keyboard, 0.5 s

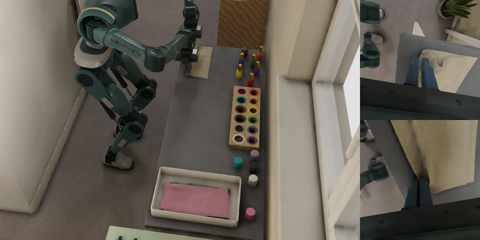R 38 1385 1567, 6 100 -1, 98 -6 -18, 2. L 62 1384 1754, 5 100 0, 98 -5 -17, 7. Base. Camera 1399, 0 75 67, 100 0 0

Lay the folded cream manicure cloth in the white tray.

R> d3 r25 s1 j2 x2 L> d9 r24 s3 j2 x7
